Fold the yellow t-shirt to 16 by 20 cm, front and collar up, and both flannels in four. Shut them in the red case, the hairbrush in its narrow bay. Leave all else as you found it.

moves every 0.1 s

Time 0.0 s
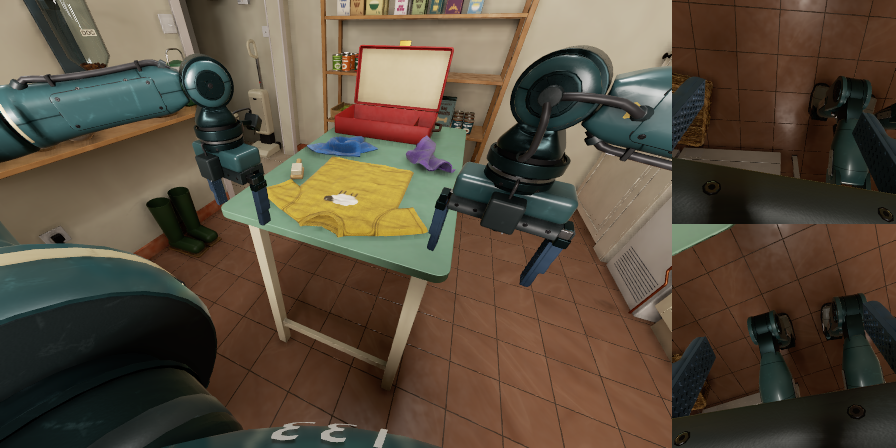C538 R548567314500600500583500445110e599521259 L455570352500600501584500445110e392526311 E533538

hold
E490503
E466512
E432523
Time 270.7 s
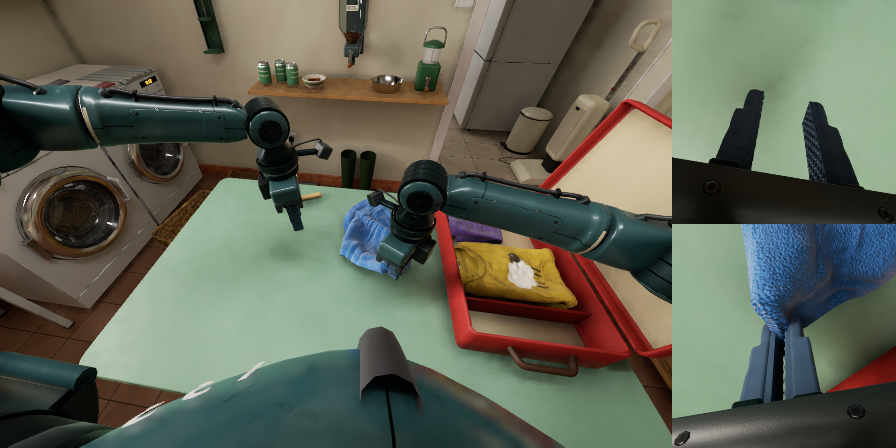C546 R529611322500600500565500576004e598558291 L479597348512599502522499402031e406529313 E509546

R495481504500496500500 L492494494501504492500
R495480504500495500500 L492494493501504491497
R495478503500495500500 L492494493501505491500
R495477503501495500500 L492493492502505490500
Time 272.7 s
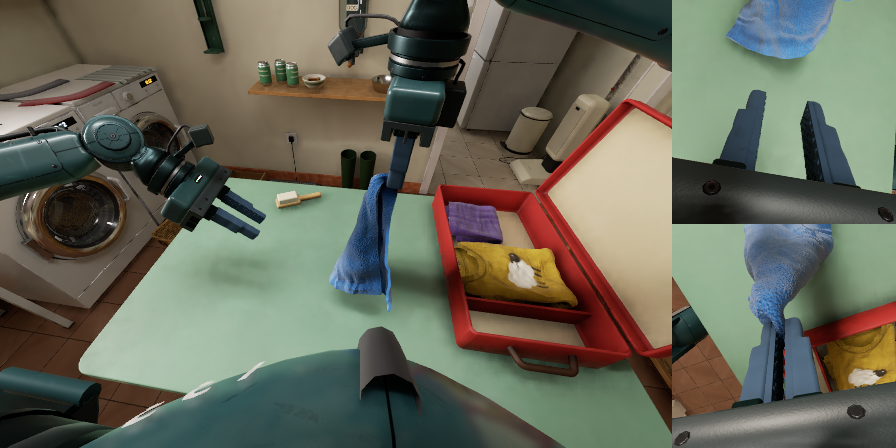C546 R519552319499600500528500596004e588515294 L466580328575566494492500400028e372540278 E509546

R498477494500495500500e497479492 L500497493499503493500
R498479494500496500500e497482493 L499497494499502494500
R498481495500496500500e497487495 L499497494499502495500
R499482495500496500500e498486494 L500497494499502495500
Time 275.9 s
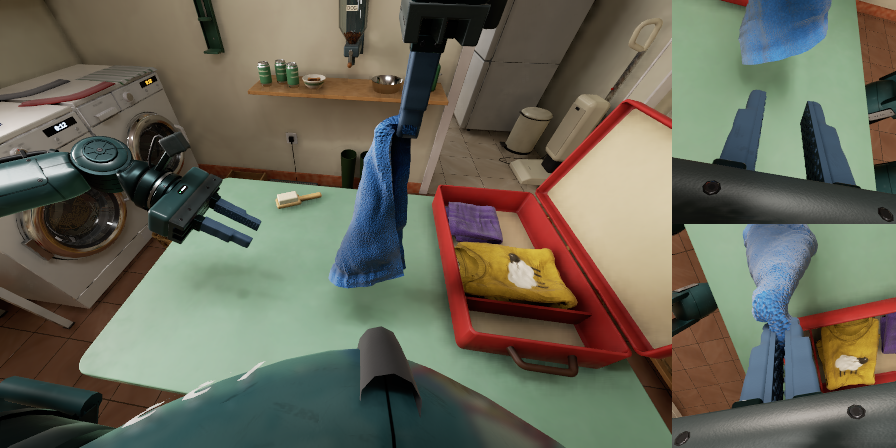C546 R518532313500600500516500599004e585499287 L466577322586550486484500401028e370542273 E509546

hold
hold
hold
hold
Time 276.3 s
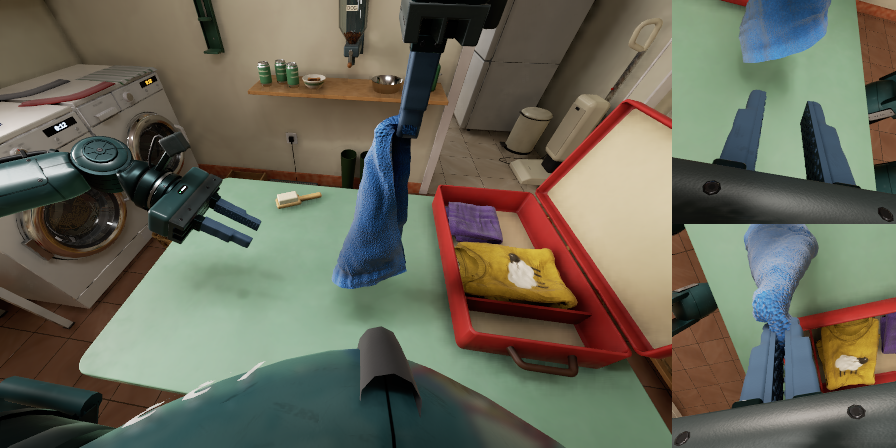C546 R518532313500600500516500599004e585499287 L466577322586550486484500401028e370542273 E509546

hold
hold
hold
hold
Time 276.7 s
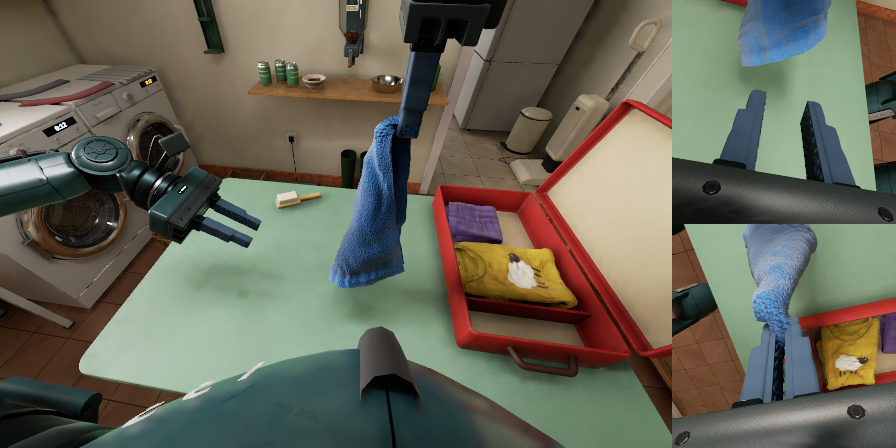C546 R518532313500600500516500599004e585499287 L466577322586550486484500401028e370542273 E509546

hold
hold
hold
hold
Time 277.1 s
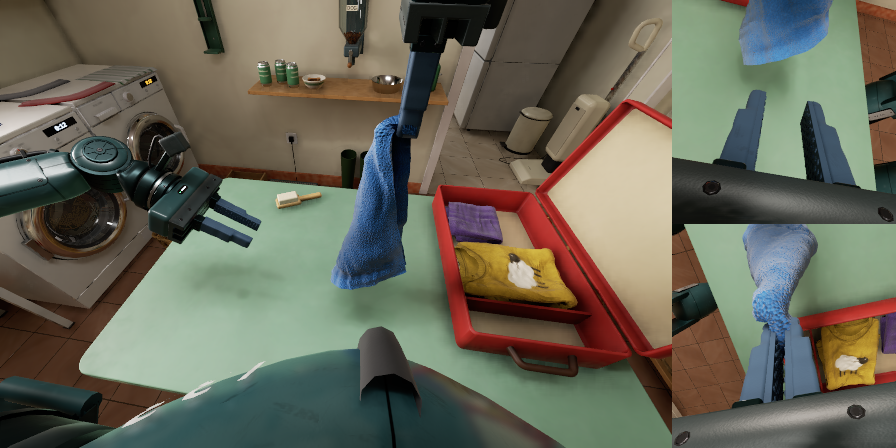C546 R518532313500600500516500599004e585499287 L466577322586550486484500401028e370542273 E509546

hold
hold
hold
hold
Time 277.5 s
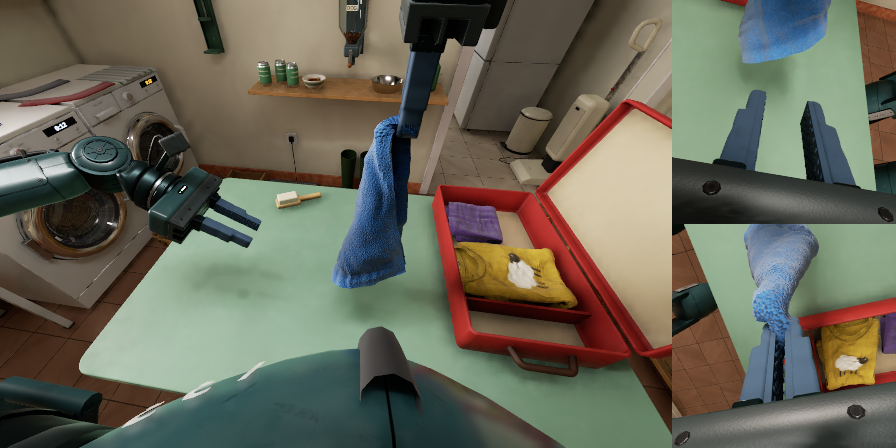C546 R518532313500600500516500599004e585499287 L466577322586550486484500401028e370542273 E509546

hold
hold
hold
hold
R500500500500502500500
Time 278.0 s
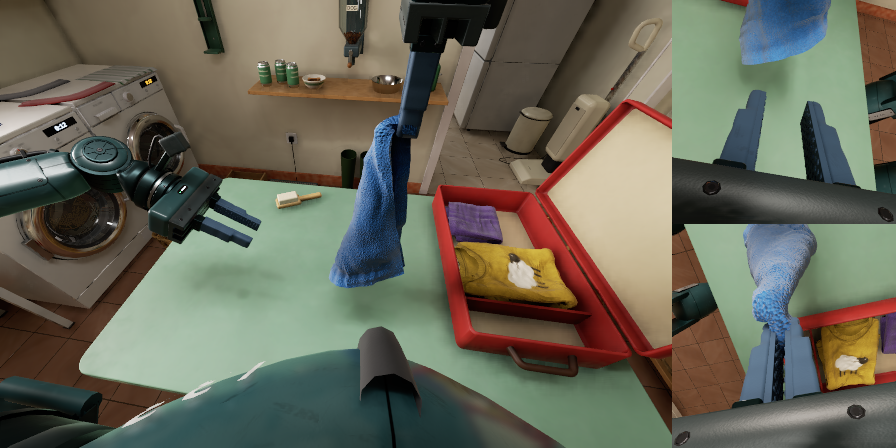C546 R518532313500600500516500599004e585499287 L466577322586550486484500401028e370542273 E509546

R500500500500505500500
R500500500500506500500
R500500500500507500500
R500500500500507500500
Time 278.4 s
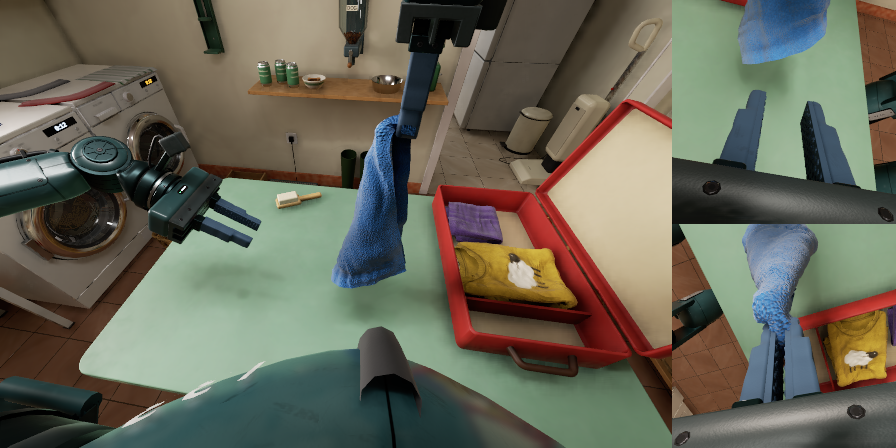C546 R518532313500600500525500597004e585498287 L466577322586550486484500401028e370542273 E509546

R500500500500508500500
R500500500500508500500
R500500500500509500500
R500500500500509500500
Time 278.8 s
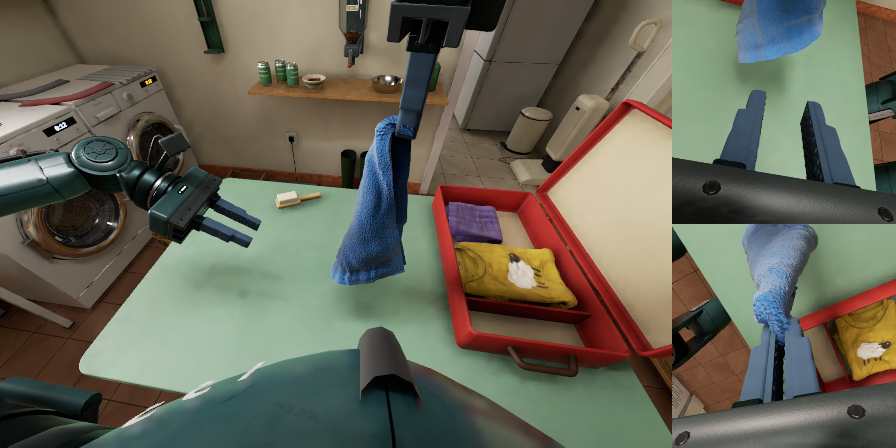C546 R518533313500600500537500593004e585498286 L466577322586550486484500401028e370542273 E509546

R500500500500510500500
R500500500500511500500
R500499500500511500500e500494495
R500499500500512500500
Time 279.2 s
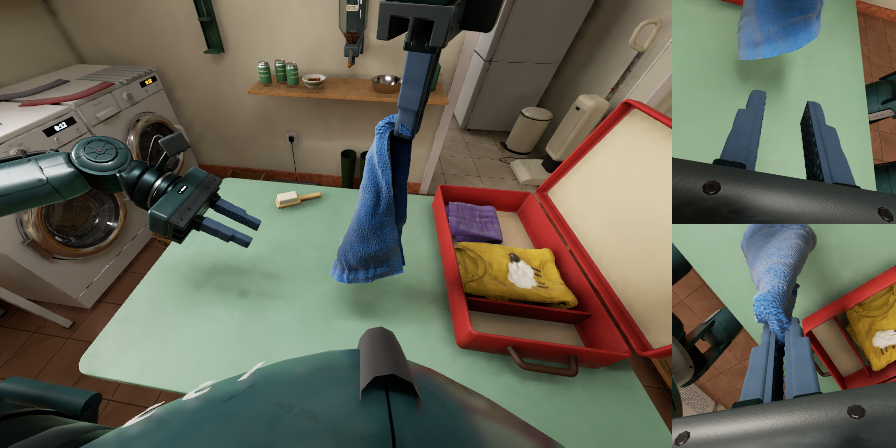C546 R518532313500600500551500586004e585496285 L466577322586550486484500401028e370542273 E509546

R500499500500513500500
R500500500500513500500
R500500500500514500500
R500500500500515500500
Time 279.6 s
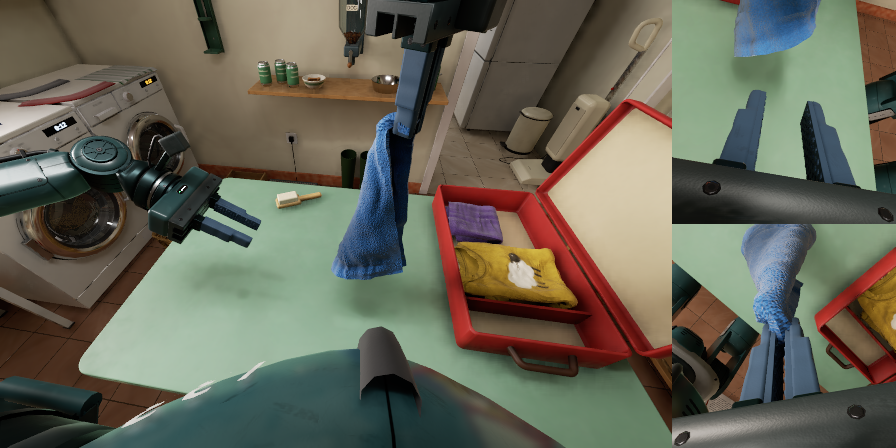C546 R518532313500600500567500574004e585495284 L466577322586550486484500401028e370542273 E509546

R500500500500516500500
R500500500500517500500
R500500500500517500500e499494495
R500500500500517500500
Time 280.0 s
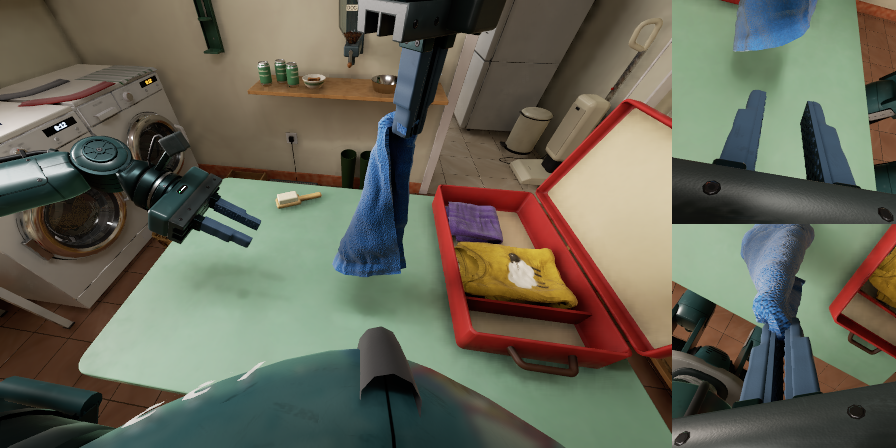C546 R518532313500600500583499556004e585493283 L466577322586550486484500401028e370542273 E509546

R500500500500518501500
R500500500499519501500
R500500500499519500500
R499499500500519500500e497492494
